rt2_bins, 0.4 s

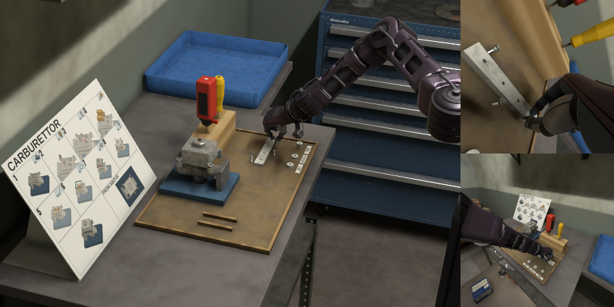R -210 -639 940, -38 -7 -92, 1 -100 7, 0, tips 12 31 105, 14 49 106, 5 37 59, -8 34 53, -18 33 48. Base. Camera 1495 -35 2002, -78 -34 -53, -40 91 1

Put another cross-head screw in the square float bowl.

0 138 123 176 128 128 124 255 128 128 128 128 128 128 128 128 128 128 128 128 128 128 128 128 128 128
